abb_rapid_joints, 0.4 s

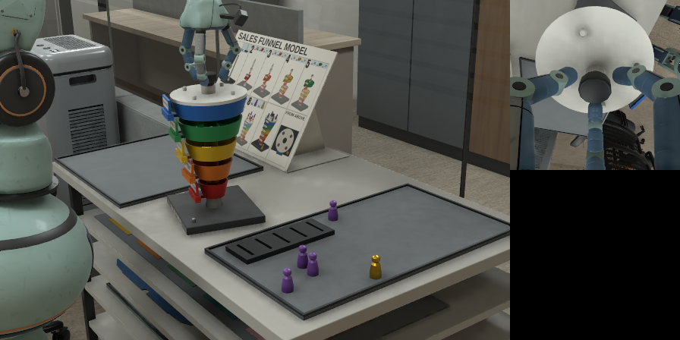R joints -6 -1 117 -1 55 -160, 364 42 1070, 0 0 -100, -97 22 0, 44, tips 0 -30 147, 26 15 147, -26 15 147. Torso joints 275. Base. Camera -327 -1188 1389, 51 79 -34, 83 -55 -3
MoveAbsJ [-6.5,-0.5,117.3,-0.8,55.2,-160.2], vmax, fine, tool0;
g_MoveTo 43.5;
Set_thumb [0.0,-29.7,146.6];
Set_index [25.6,15.1,146.9];
Set_middle [-25.7,15.2,146.6];
Set_torso [275.1];
Set_base [0.0,0.0,0.0];

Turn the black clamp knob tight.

MoveAbsJ [-6.5,-0.6,117.4,-0.8,55.1,-160.2], vmax, fine, tool0;
g_MoveTo 32.9;
Set_thumb [0.0,-24.7,146.6];
Set_index [20.6,12.1,147.0];
Set_middle [-21.7,12.2,146.6];
